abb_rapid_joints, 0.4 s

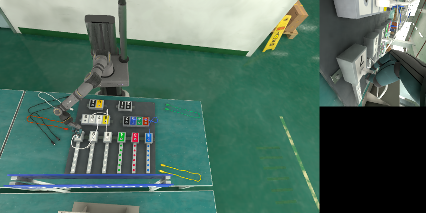R joints 7 72 -48 79 -65 -83 -10, 579 -205 56, 75 -11 -65, 14 99 -1, 0, tips 14 33 103, 13 51 106, 5 38 53. Torso joints 583. Base. Camera 1039 127 1366, -44 20 -88, 14 98 15
MoveAbsJ [6.6,71.9,-47.6,79.4,-65.5,-83.4,-10.1], vmax, fine, tool0;
g_MoveTo 0.0;
Set_thumb [14.0,32.8,102.5];
Set_index [12.8,51.3,105.8];
Set_middle [5.5,38.1,53.2];
Set_torso [583.4];
Set_base [0.0,0.0,0.0];

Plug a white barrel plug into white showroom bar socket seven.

MoveAbsJ [8.8,74.4,-47.6,74.8,-67.6,-85.5,-10.1], vmax, fine, tool0;
Set_thumb [17.0,60.8,87.5];
Set_index [20.2,18.3,87.0];
Set_middle [5.5,38.1,52.2];
Set_base [0.0,0.1,0.0];
